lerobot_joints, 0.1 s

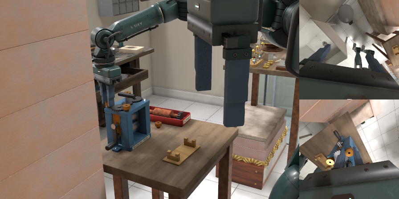R joints 99 34 -121 56 -68 74 164, 599 -319 162, 0 0 -100, 55 -84 0, 24. L joints -27 132 34 84 126 -93 17, 455 382 414, 0 0 -100, 0 -100 0, 110. Torso joints 418. Base. Camera 577 769 561, -10 -93 -35, -99 12 -4
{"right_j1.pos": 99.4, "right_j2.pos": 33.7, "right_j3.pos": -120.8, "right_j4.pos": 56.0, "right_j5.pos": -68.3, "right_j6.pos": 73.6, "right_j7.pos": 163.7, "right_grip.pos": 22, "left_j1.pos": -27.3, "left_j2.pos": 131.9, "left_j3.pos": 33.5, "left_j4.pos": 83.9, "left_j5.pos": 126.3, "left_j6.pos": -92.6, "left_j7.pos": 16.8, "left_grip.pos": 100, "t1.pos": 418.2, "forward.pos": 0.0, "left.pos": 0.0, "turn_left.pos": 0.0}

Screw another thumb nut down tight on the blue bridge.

{"right_j1.pos": 99.4, "right_j2.pos": 33.7, "right_j3.pos": -120.8, "right_j4.pos": 55.9, "right_j5.pos": -68.4, "right_j6.pos": 73.7, "right_j7.pos": 163.2, "right_grip.pos": 31, "left_j1.pos": -27.3, "left_j2.pos": 131.9, "left_j3.pos": 33.5, "left_j4.pos": 83.9, "left_j5.pos": 126.3, "left_j6.pos": -92.6, "left_j7.pos": 16.7, "left_grip.pos": 100, "t1.pos": 418.2, "forward.pos": 0.0, "left.pos": 0.0, "turn_left.pos": 0.0}
